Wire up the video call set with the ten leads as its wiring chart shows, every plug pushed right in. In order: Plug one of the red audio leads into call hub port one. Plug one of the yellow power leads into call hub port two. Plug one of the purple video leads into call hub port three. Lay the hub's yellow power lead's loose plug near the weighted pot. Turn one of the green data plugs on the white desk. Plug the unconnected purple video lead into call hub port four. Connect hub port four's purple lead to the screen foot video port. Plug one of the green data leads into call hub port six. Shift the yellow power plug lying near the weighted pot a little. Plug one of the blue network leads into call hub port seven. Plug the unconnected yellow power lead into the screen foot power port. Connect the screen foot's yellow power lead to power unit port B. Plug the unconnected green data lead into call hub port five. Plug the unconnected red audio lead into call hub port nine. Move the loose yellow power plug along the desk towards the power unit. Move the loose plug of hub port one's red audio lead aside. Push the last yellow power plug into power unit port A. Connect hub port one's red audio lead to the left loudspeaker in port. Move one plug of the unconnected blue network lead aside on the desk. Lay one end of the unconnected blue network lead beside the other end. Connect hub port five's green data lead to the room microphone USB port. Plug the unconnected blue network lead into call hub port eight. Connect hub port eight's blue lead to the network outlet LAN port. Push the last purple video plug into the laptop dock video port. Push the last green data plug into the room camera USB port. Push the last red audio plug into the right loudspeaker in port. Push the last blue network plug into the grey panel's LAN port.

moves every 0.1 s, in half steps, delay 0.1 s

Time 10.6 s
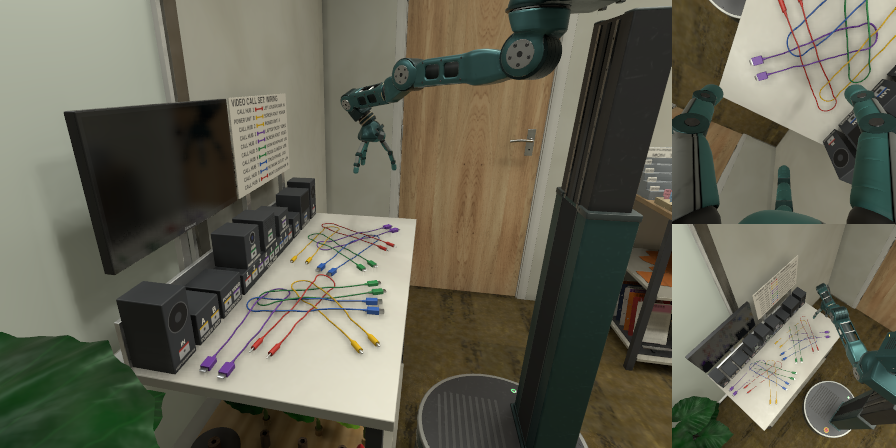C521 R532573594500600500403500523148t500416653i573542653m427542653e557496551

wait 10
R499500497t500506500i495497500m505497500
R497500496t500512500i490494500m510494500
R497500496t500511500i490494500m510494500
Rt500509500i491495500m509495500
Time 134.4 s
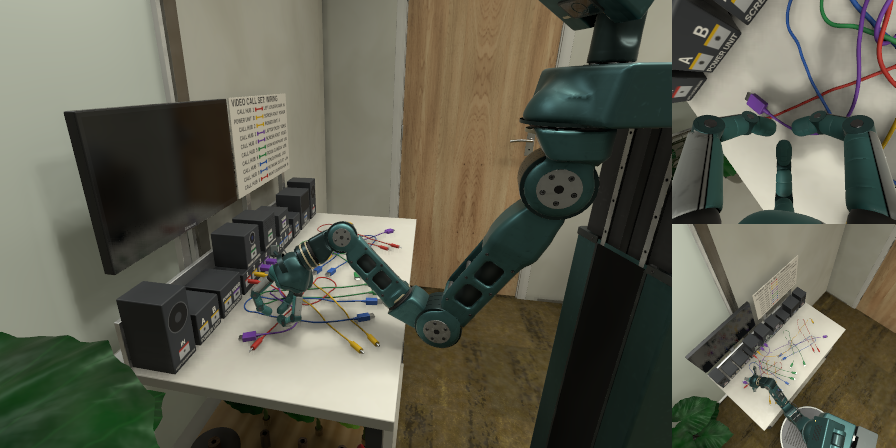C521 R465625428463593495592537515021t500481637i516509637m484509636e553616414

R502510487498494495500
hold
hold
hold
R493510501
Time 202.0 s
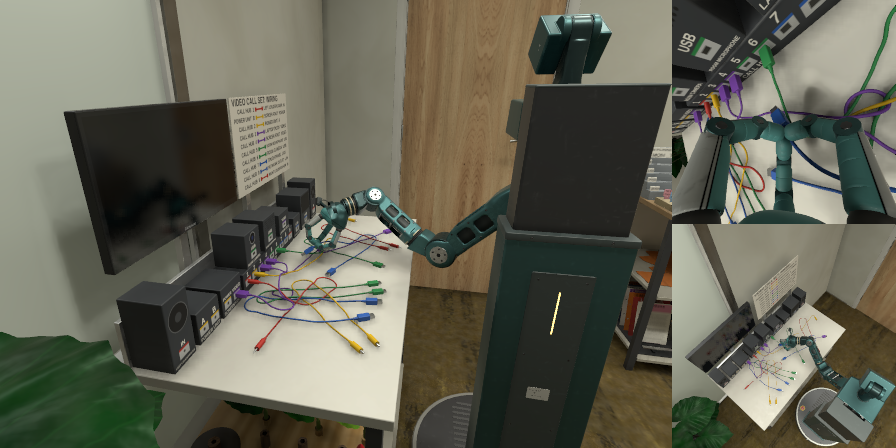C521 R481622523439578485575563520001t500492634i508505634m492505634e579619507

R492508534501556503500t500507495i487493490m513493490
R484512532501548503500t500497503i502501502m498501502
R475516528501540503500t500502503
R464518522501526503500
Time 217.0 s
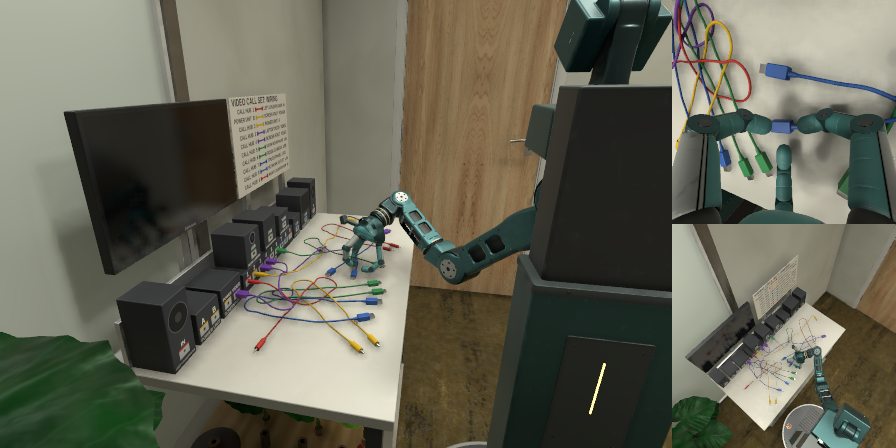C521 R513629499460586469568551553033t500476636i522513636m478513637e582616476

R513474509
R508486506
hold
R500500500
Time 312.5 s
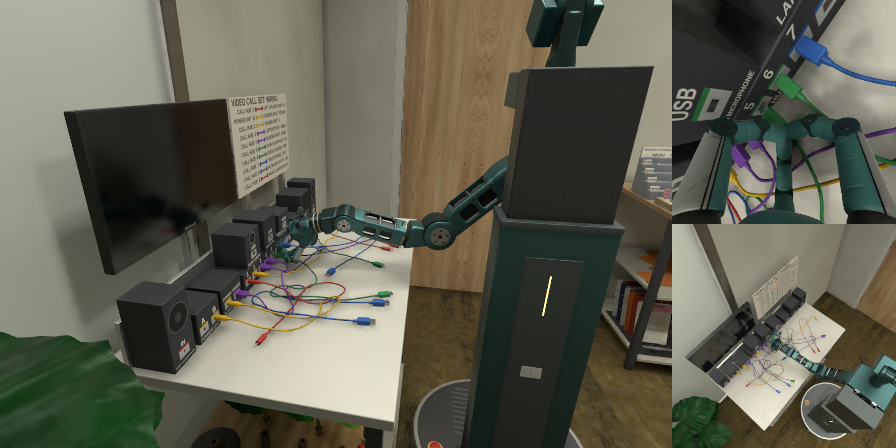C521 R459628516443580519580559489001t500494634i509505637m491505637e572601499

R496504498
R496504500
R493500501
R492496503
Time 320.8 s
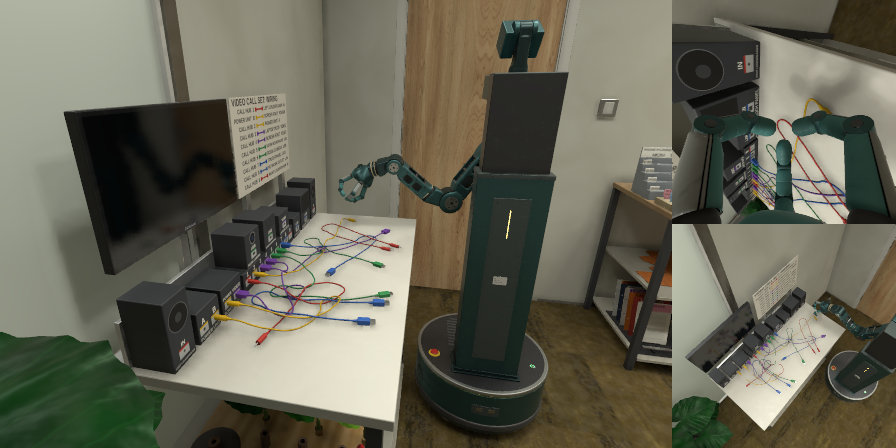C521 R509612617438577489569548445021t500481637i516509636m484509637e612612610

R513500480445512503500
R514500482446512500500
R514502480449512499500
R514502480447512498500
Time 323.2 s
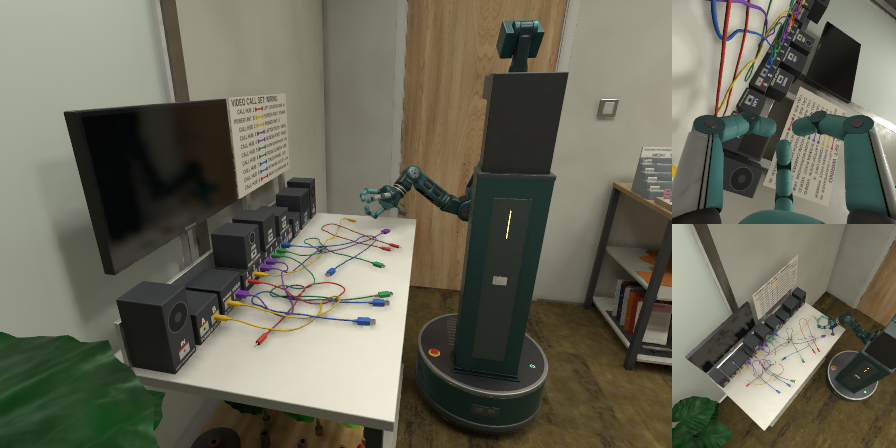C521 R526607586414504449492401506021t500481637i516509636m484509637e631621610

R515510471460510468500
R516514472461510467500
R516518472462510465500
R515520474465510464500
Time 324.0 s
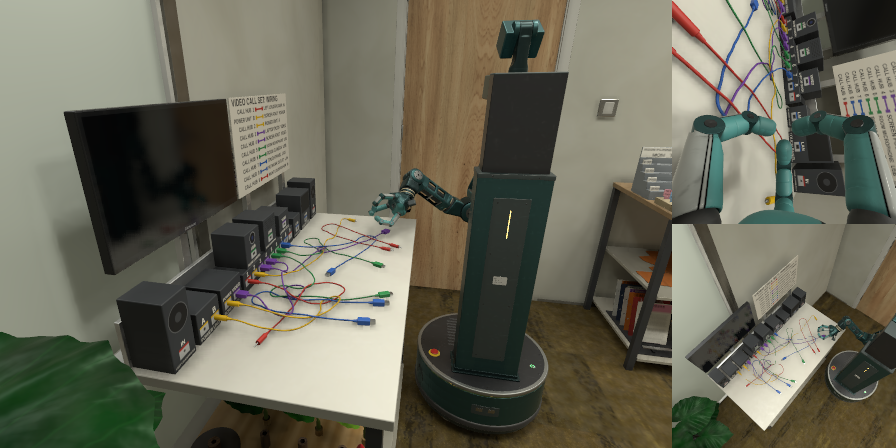C521 R533615574413524457453437561021t500481637i516509636m484509637e633622608

R515508471472506454500
R514500473476506454500
R513496475479504453500
R513496475482502452500
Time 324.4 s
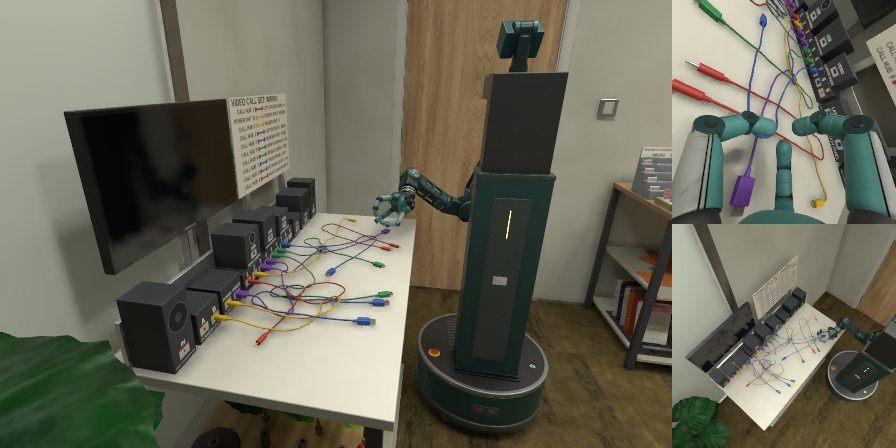C521 R536618568422543455440470574021t500481637i516509636m484509637e628620607

R513496475483502449500
R513498475486502448500
R510500476488500449500
R510502476491500448500
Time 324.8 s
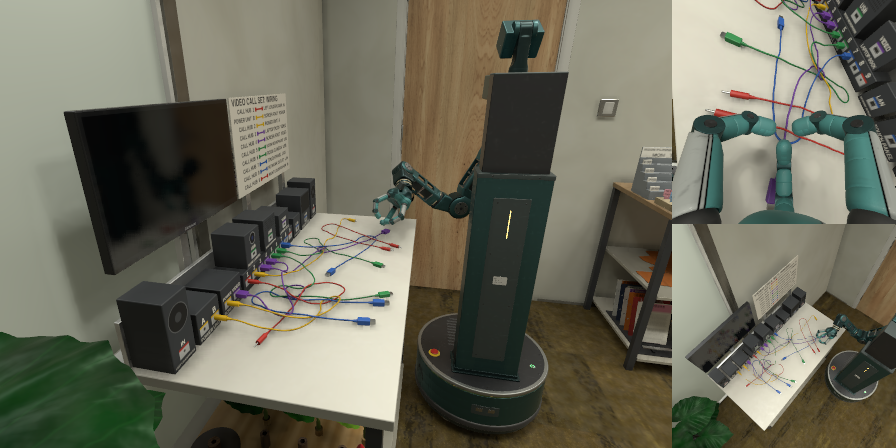C521 R539617562441563449437503577021t500481637i516509636m484509637e619616606

R509504478495500448500
R508508479497498449500
R506512483498498447500
R504516484499498445500
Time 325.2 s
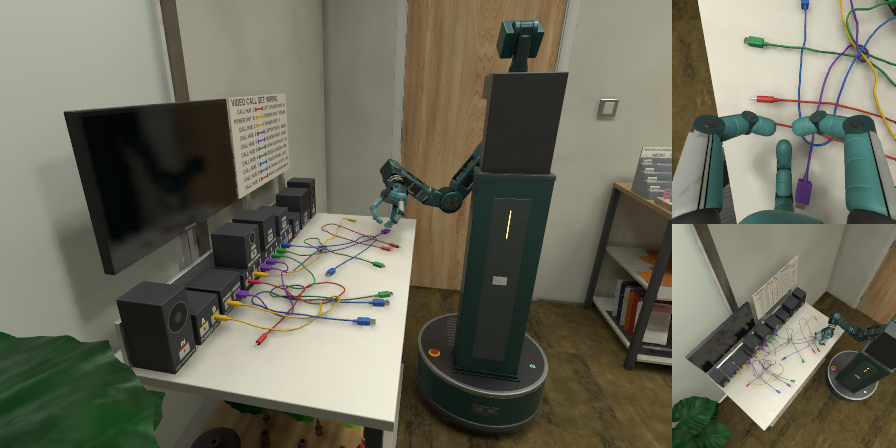C521 R542619557470578446443531576021t500481637i516509636m484509637e608610605

R504518484500496446500
R502520487501496449500
R500522491501498453500
R501516494502500465500
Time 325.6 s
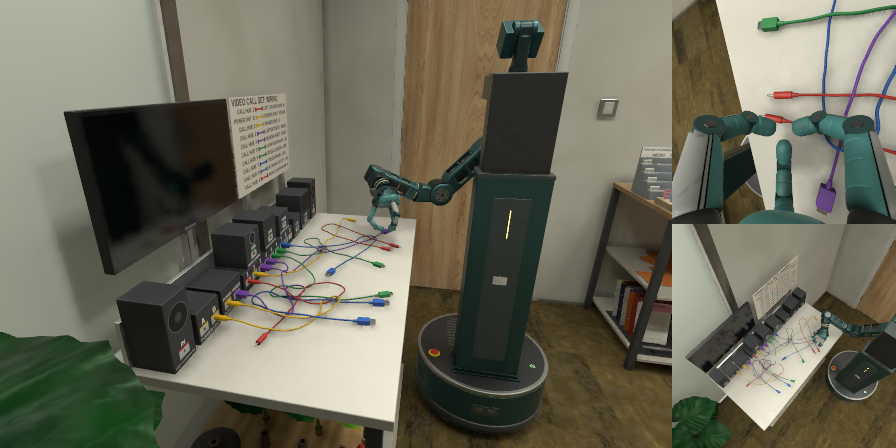C521 R544623554505583445459552575021t500481637i516509636m484509637e598600603

R502510496503500477500
R501504498501500489500
R501502498
hold
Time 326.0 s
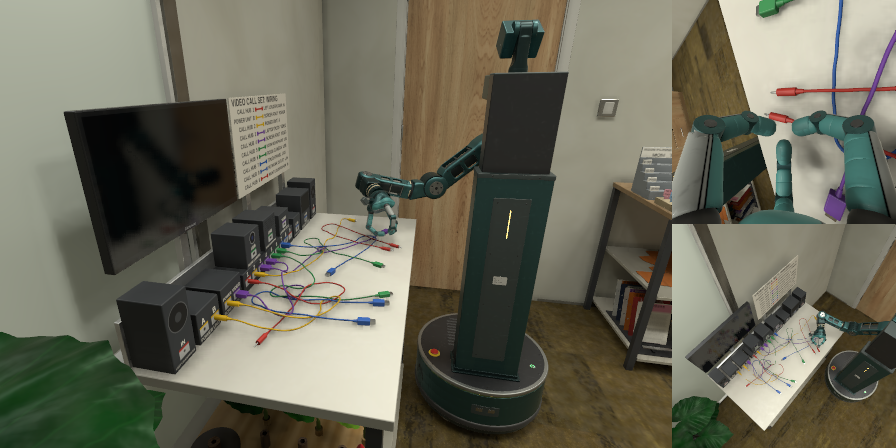C521 R545626553522581446470558575021t500481637i516509636m484509637e592595602

hold
R504508493500498500500
R507518486500496500500
R510528480500494500500
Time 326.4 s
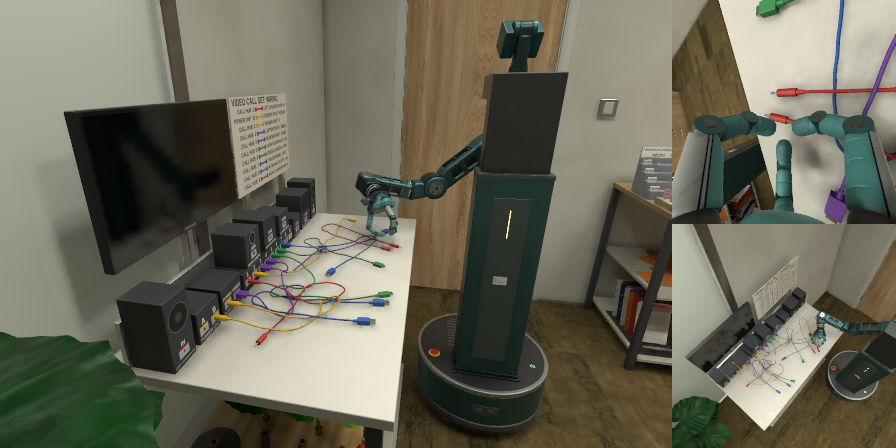C521 R545626552522581446469558575021t500481637i516509636m484509637e593595602

R510532480500494500500
R505526489
R501516498t500502500i498499500m503498500
R500508500t500505500i496497500m505497500
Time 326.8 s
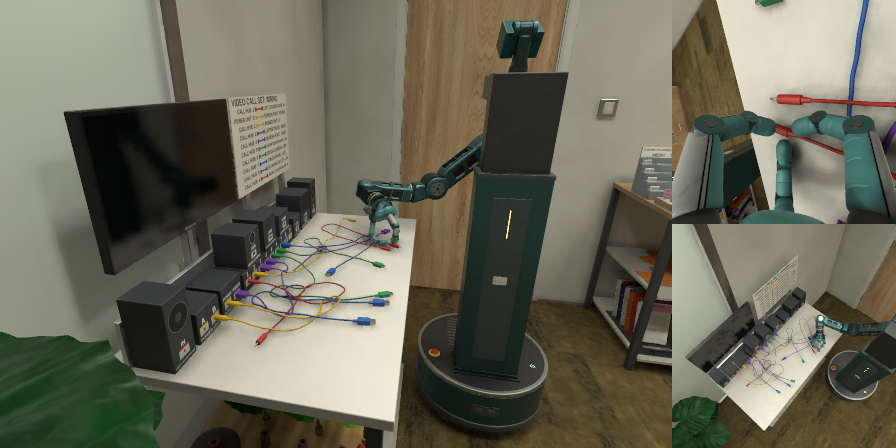C521 R547633548524581447467558574021t500481637i516509636m484509637e593595600

R500504500
Rt500504500i496497500m505497500
Rt500504500i496497500m505497500
Rt500504500i496497500m501500499
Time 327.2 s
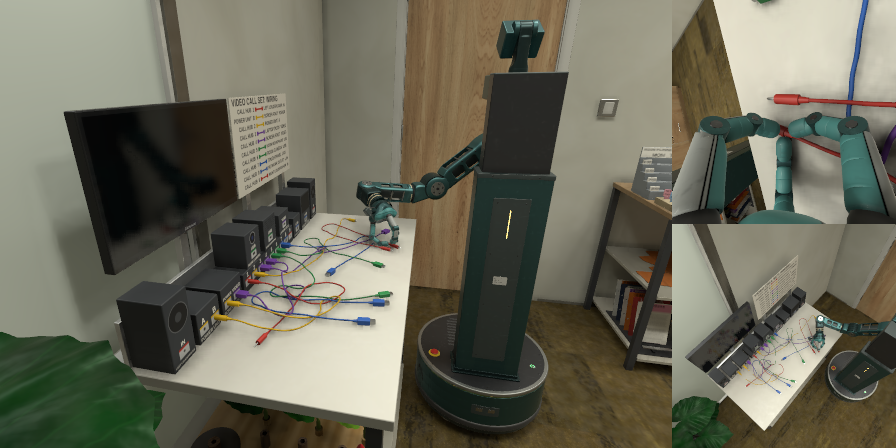C521 R547633549524581447466558574011t500486637i513507637m489507637e593595600

Rt500504500i501500500
Rt500502498i497498497m504497497
Rt500503497i494497495m507496496
Rt500501498i495497496
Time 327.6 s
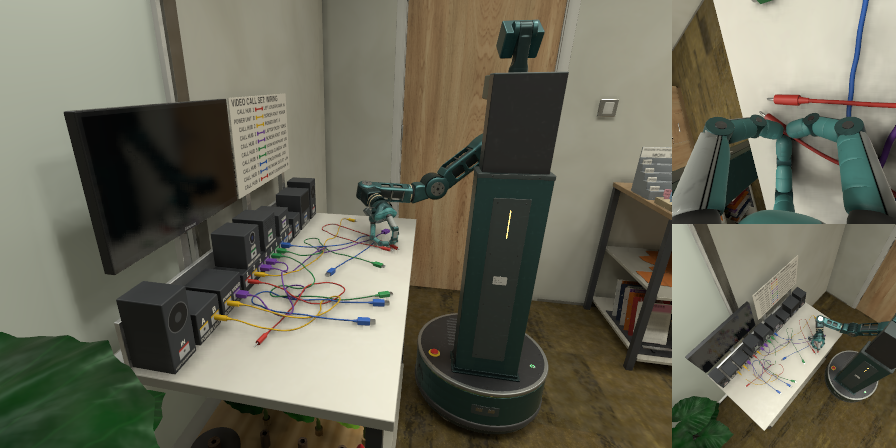C521 R547634548524581447466558574006t500490636i511506637m490506636e593595600

Ri494496496
Rt500501500m507496496
Rt500502499i493496495m507496495
Rm508495494
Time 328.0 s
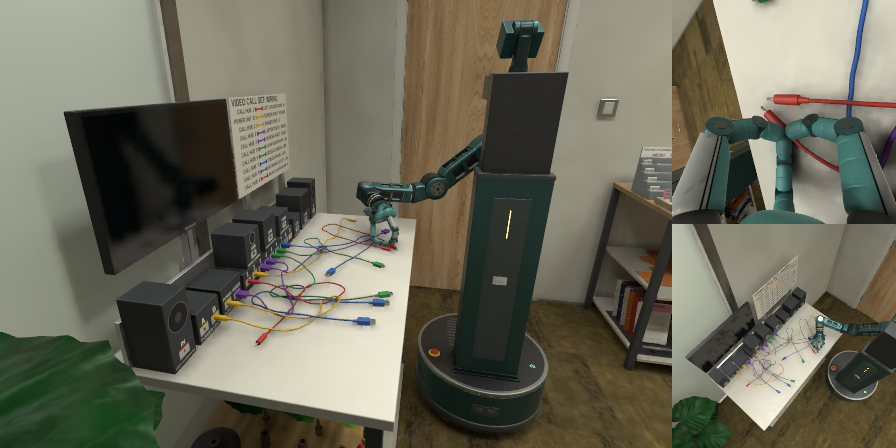C521 R547634549524581447466558574003t500491634i510506636m492505637e593595600

R500492500t500502499i492495494m509495494
R500480500t500503499i491495494m509495493
R498464504500502500500i490494493m510494492
R497454510500508500500t500503498m511494491
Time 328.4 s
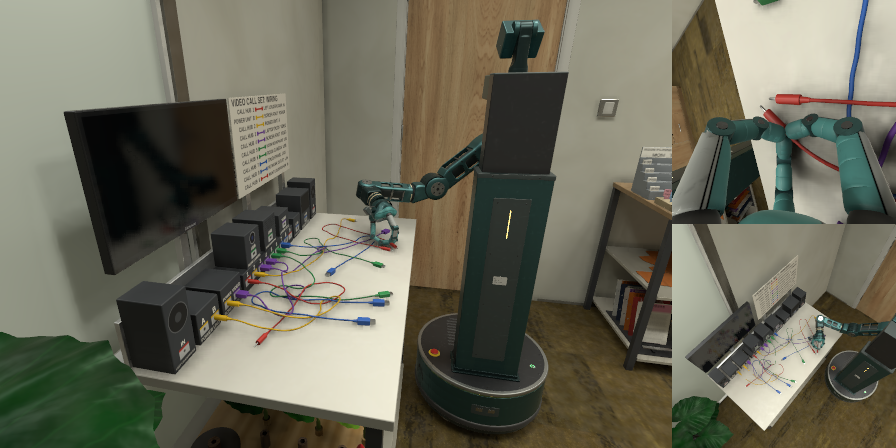C521 R547632549524581447467558574002t500493633i510506636m492505637e593595600

R491462527500520500500t500504498i489493492m512493491
R482474545500532500500i488493491m513493490
R476486560500544500500t500505497i487493490m513492489
R471492570500554500500t500506496i486492489m514492488
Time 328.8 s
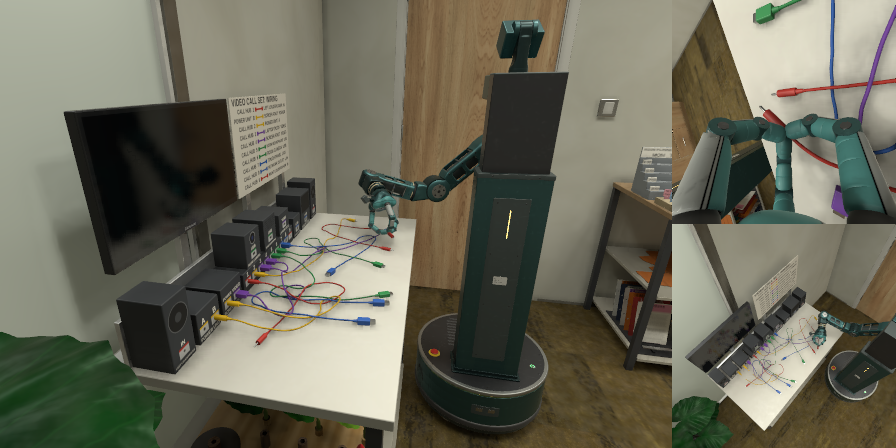C521 R544624554516582445477558578001t500493634i509505637m492505637e596599604

R470496572498558499500i486492488m515491487
R470496572500556500500t500507496i485491488m516491487
R471496570500556500500t500507495i485491487m516491486
R469496570499554502500t500508495i484491486m517490485
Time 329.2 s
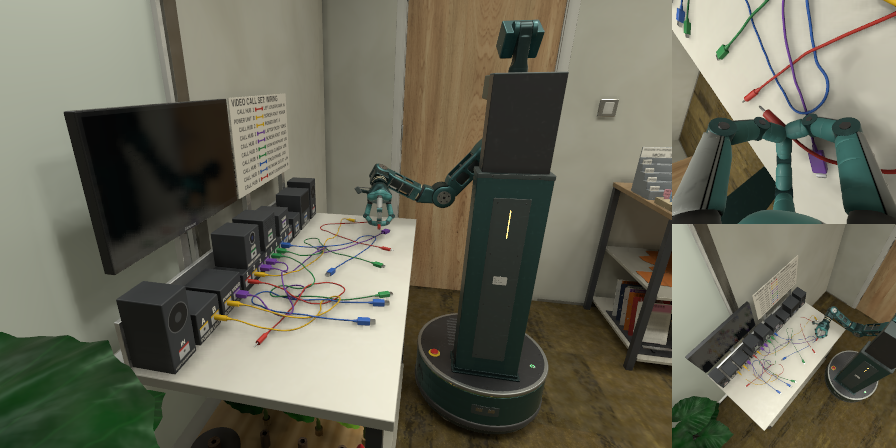C521 R537622570492582443512558581001t500494634i509505637m492505637e606608612

R470496568499554502500t500508494i483490485m518490484
R472496564500550500500t500509494m519489484
R480496548502538501500i482490484m519489483
R486498531502526501500t500509493
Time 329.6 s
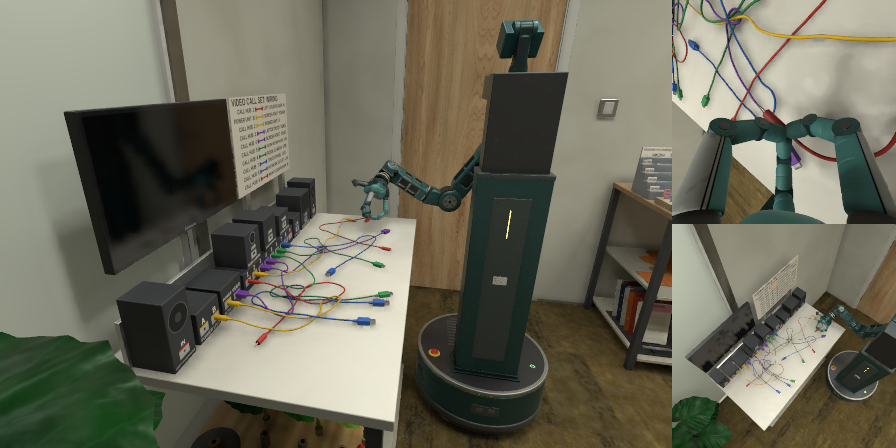C521 R530621585470581450543558569001t500494634i509505637m492505638e614613615

R493500514
R498500504500504500500
hold
hold
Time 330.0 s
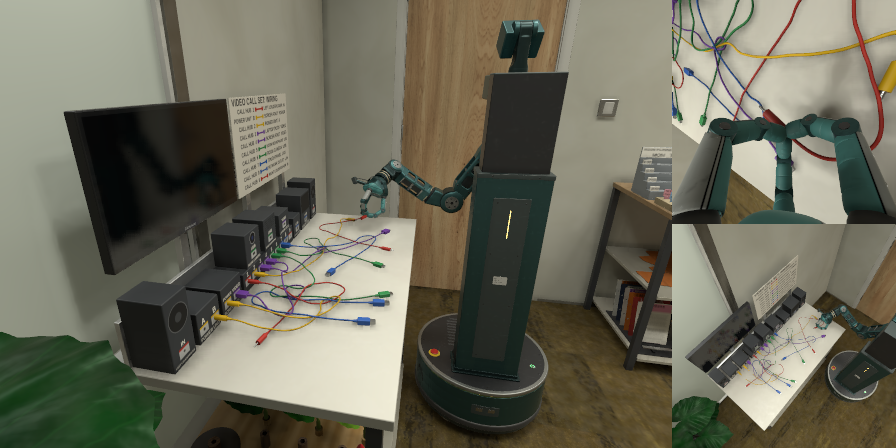C521 R528621590464581454551558564000t500494634i509505637m492505638e616614616

B499500500
B493500500
B481500500
B467500500
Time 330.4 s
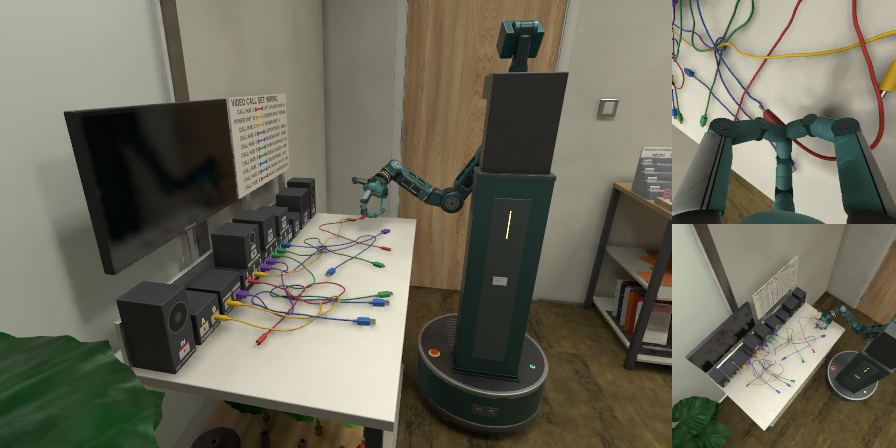C521 R528621589464581454551558564000t500494634i509505637m492505638e615614614

B456500500
B447500500
B442500500
B439500500
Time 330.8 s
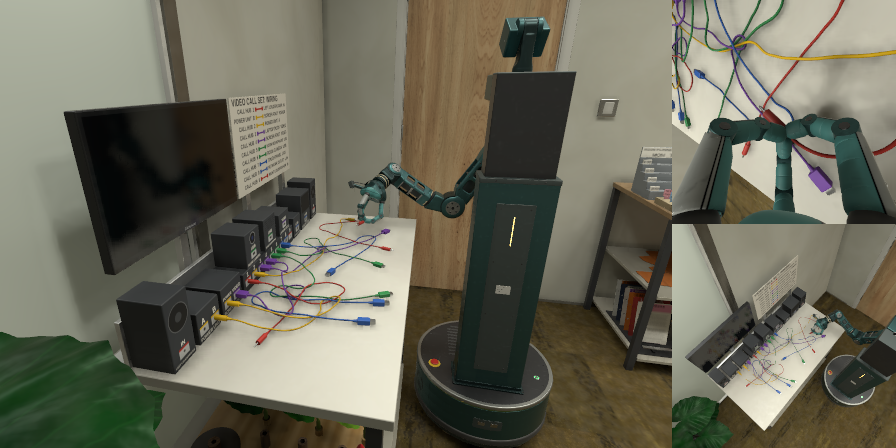C521 R524621571464581454551558564000t500494634i509505638m492505638e611614597

B440500500
B445500500
B452500500
B463500500
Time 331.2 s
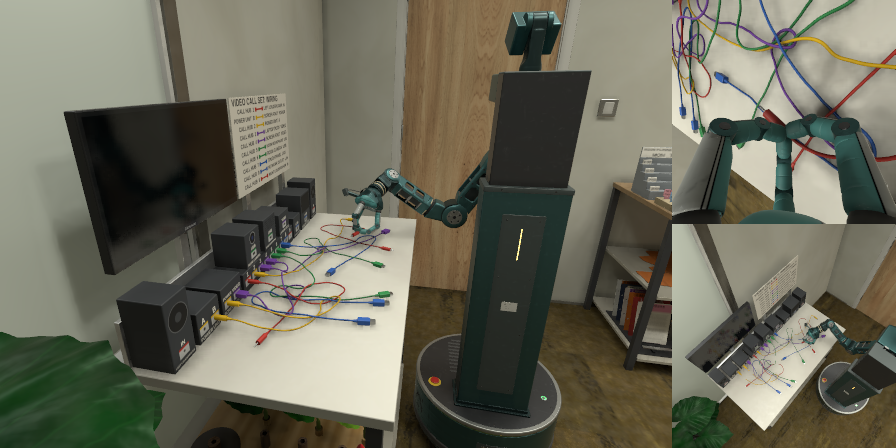C521 R518621545464582455551558564000t500494634i509505638m492505638e605614572

B475500500
B488500500
hold
hold
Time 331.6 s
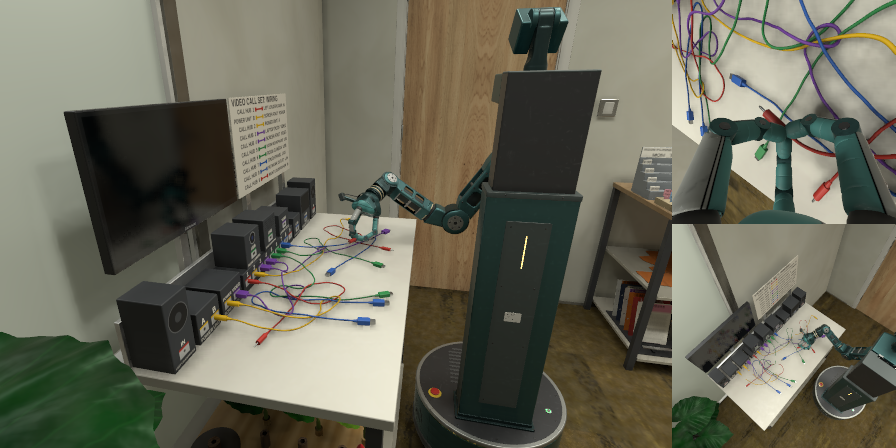C521 R515621533464582455551558564000t500494634i509505638m492505638e603614560

hold
hold
hold
R500500500
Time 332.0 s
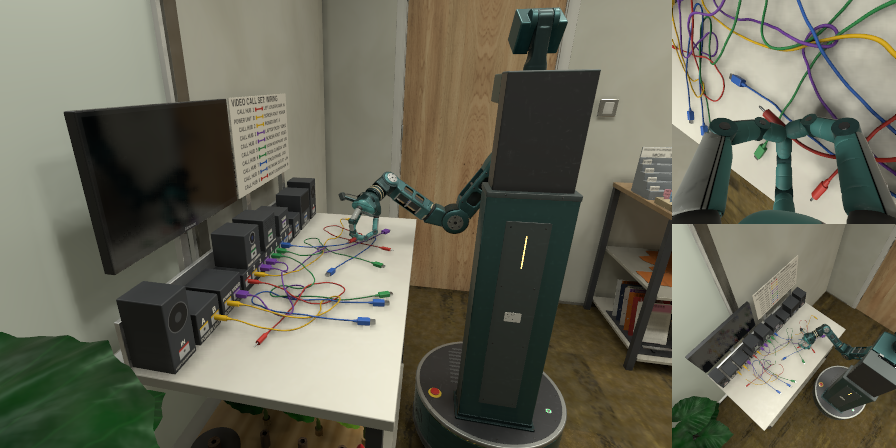C521 R515621534464581454551558564000t500494634i509505638m492505638e603614560

R501500503 B499500500
R502500505 B498500500
R502500505 B497500500
R502500505 B496500500
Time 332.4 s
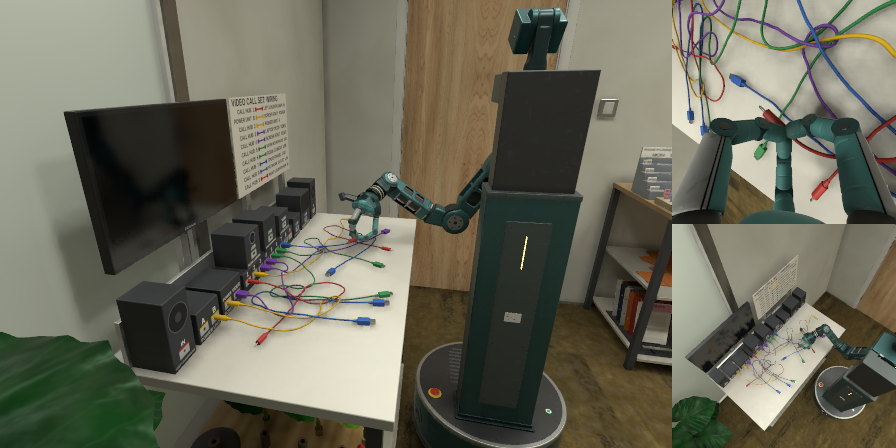C521 R515621534464581454551558564000t500494634i509505638m492505638e603614560

R502498510 B495500500
R503498513 B494500500
R503498513 B493500500
R503500515 B493500500
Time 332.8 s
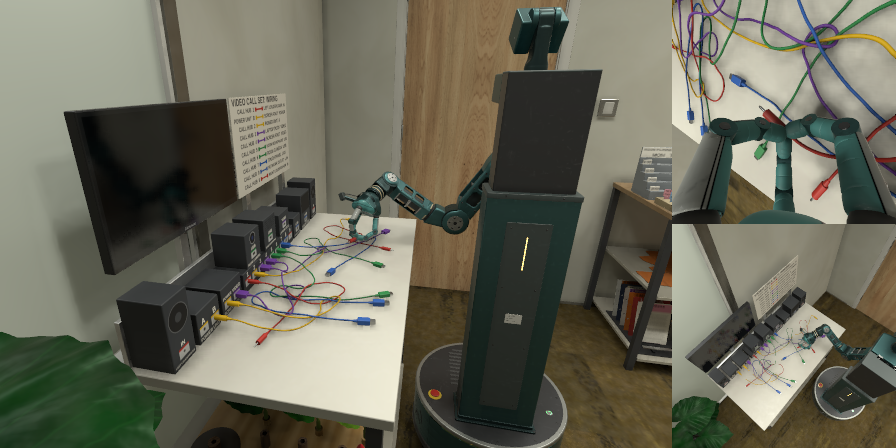C521 R515621534464581454551558564000t500494634i509505638m492505638e602614559

R505500516 B492500500
R506500519 B490500500
R505500521 B489500500
R503500520 B489500500
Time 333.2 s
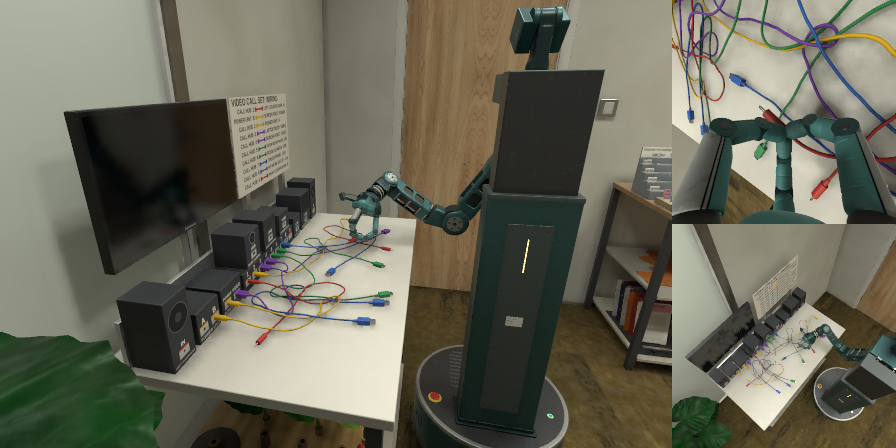C521 R515621534464581454551558564000t500494634i509505638m492505638e602614557

R504500522 B488500500
R505500525 B487500500
R507500526 B487500500
R506500528 B486500500
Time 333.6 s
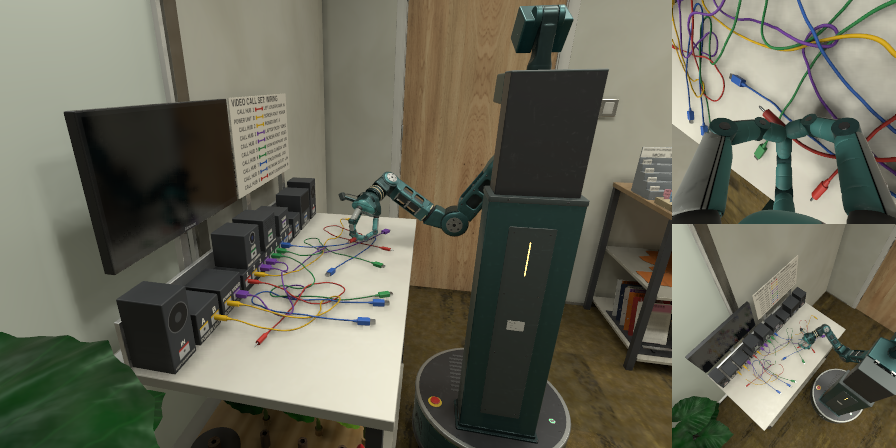C521 R515621534464581454551558564000t500494634i509505638m492505638e601614554

R506500528 B485500500
R506500528 B485500500
R507500530 B485500500
R508500533 B484500500
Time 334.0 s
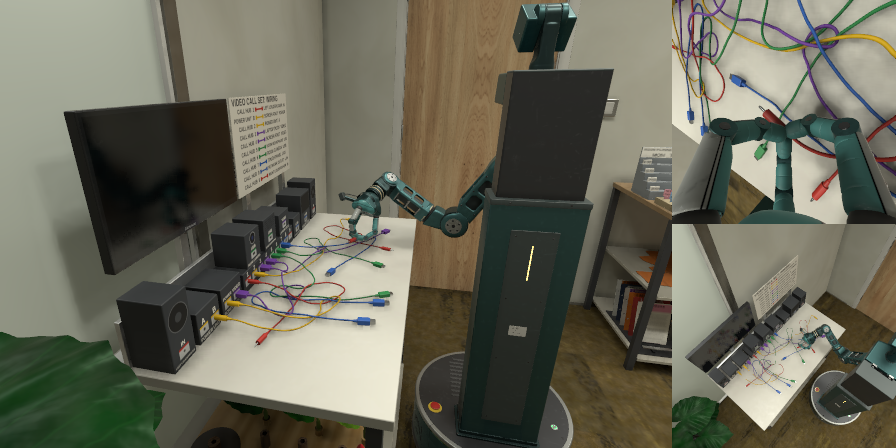C521 R515621534464581454550558564000t500494634i509505638m492505638e600613550

R509500531 B484500500
R507500530 B484500500
R506500532 B483500500
R508500533 B483500500
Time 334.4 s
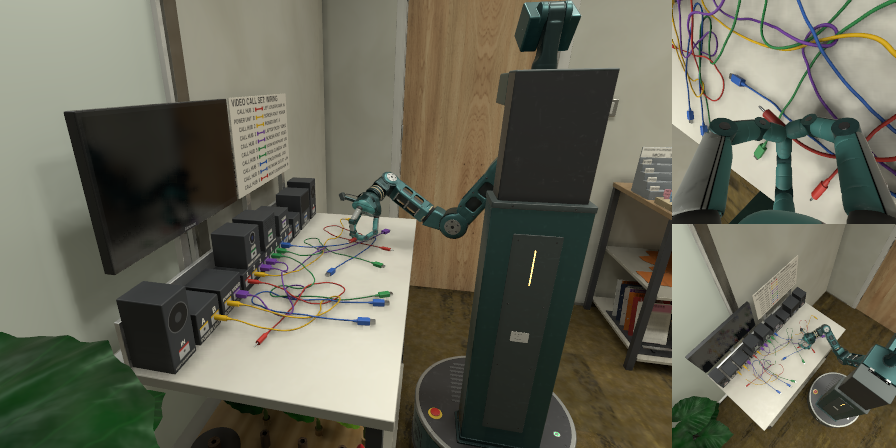C521 R515621534464581454550558564000t500494634i509505638m492505638e599613547

R508500533 B483500500
R508498533 B483500500
R508498533 B483500500
R508500533 B483500500
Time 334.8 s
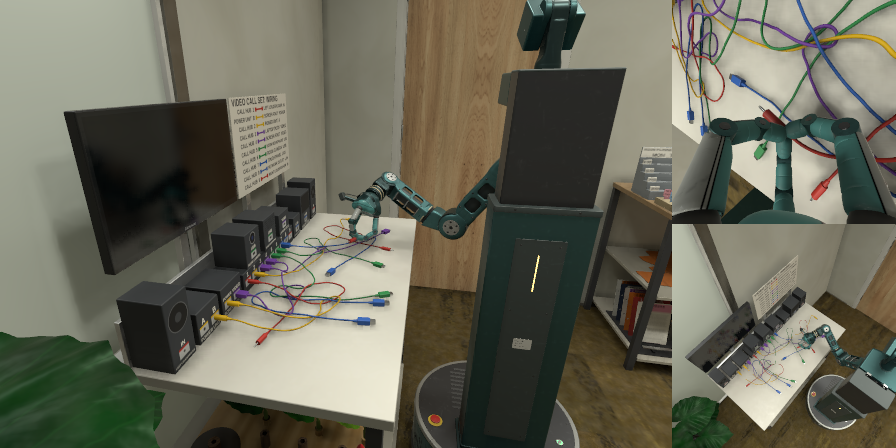C521 R515621534464581454550558564000t500494634i509505638m492505638e597612543

R509500531 B483500500
R509500531 B484500500
R506500532 B484500500
R506500532 B484500500
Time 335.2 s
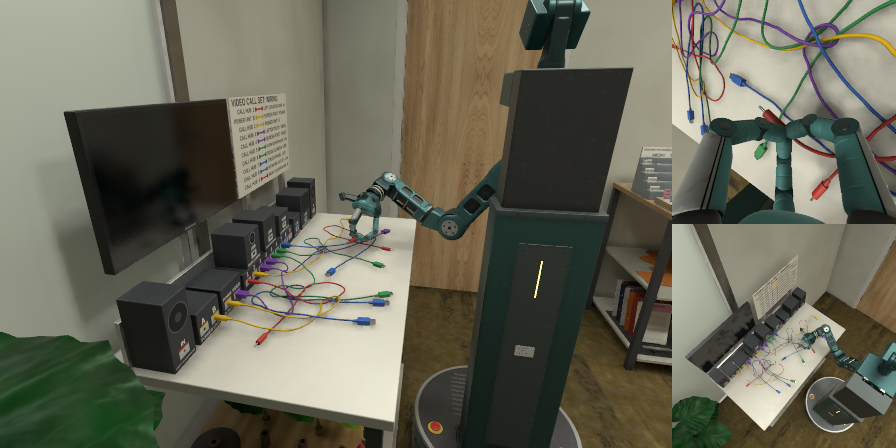C521 R515621534464581454550558564000t500494634i509505638m492505638e596611539

R507500530 B484500500
R506500528 B485500500
R506500528 B486500500
R506500528 B486500500
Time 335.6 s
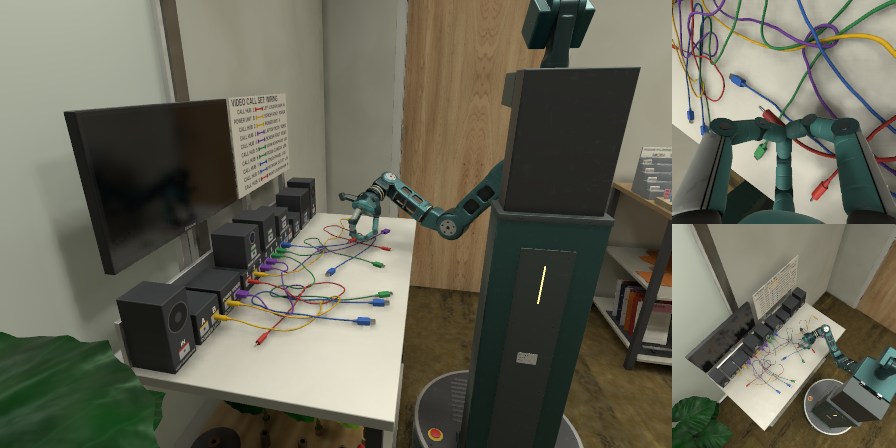C521 R515621534464581454550558564000t500494634i509505638m492505638e594609536

R507500526 B486500500
R506500523 B487500500
R506500523 B488500500
R504498522 B489500500
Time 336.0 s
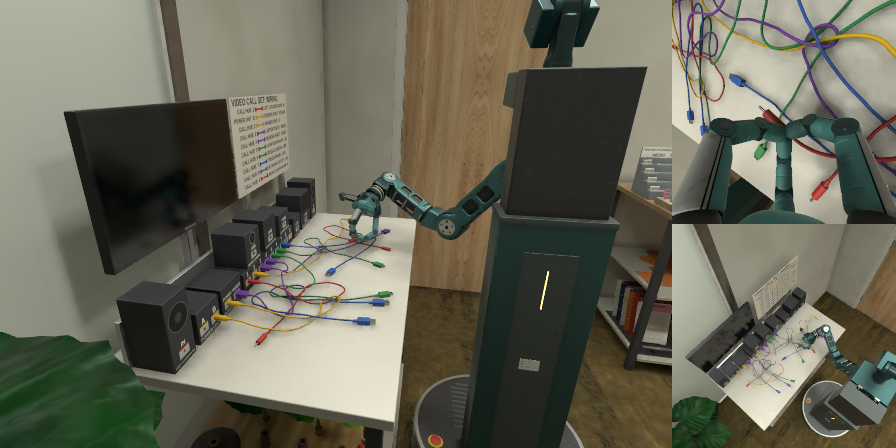C521 R515621534464581454551558564000t500494634i509505638m492505638e593608533

R505498521 B490500500
R504500518 B491500500
R505500516 B492500500
R503500515 B492500500
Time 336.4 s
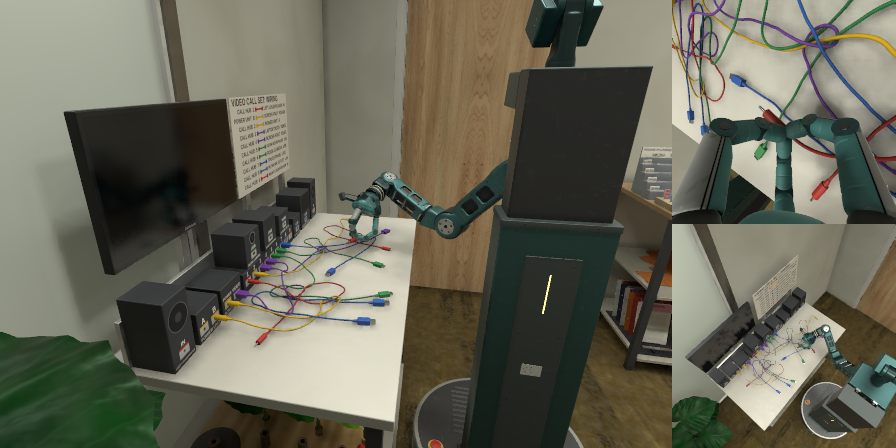C521 R515621534464581454550558564000t500494634i509505638m492505638e592607531

R502500514 B493500500
R503500511 B494500500
R503500508 B495500500
R501500507 B496500500
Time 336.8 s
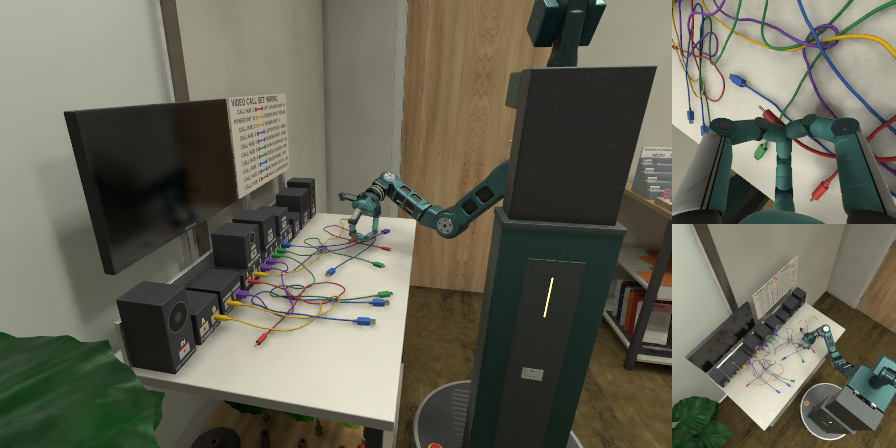C521 R515621534464581454551558564000t500494634i509505638m492505638e591606530

R502500505 B497500500
R503500504
hold
hold
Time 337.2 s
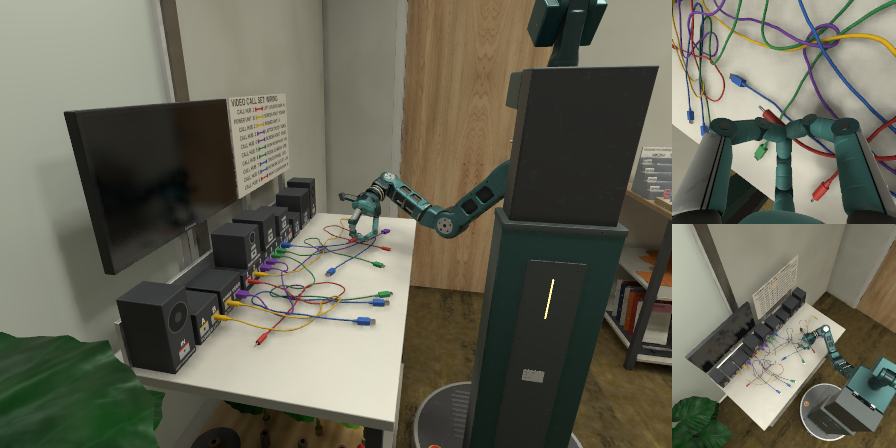C521 R515621534464581454551558564000t500494634i509505638m492505638e591605529

hold
hold
R494496504500508500500
R487492509499518502500
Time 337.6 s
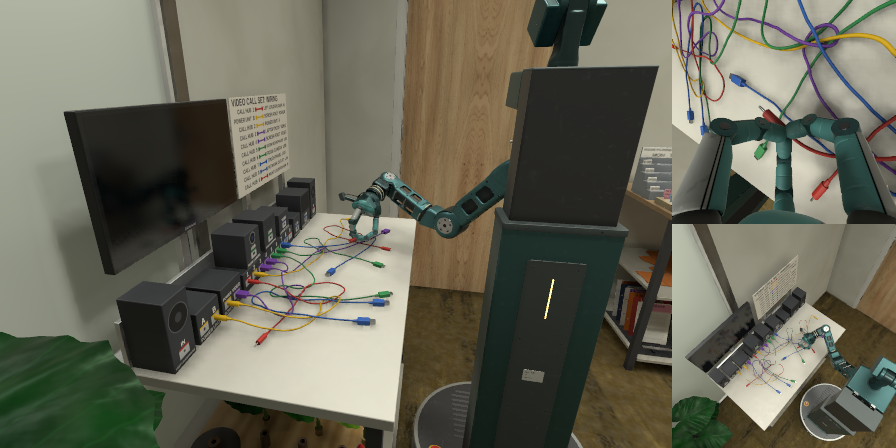C521 R515621534464581454551558564000t500494634i509505638m492505638e591605529

R474490516499530502500
R462486521499542502500
R456488525501550503500
R453494526501554503500
